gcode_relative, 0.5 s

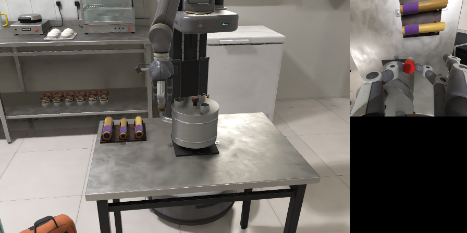R 399 -282 153, 11 -4 -99, -94 31 -12, 27, tips 0 -25 176, 30 95 176, 0 24 177, -30 95 176. Camera 1548 -587 663, -86 27 -43, 30 95 0

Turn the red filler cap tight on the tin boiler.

G91 G1 X-0.1 Y-0.1 Z0.0 A0.0 B0.1 C-0.2 S152.3
M100 (thumb) 0.0 -81.0 7.6
M100 (index) 0.0 -3.2 2.2
M100 (middle) 0.0 91.7 14.9
M100 (ring) 0.0 -3.5 2.5
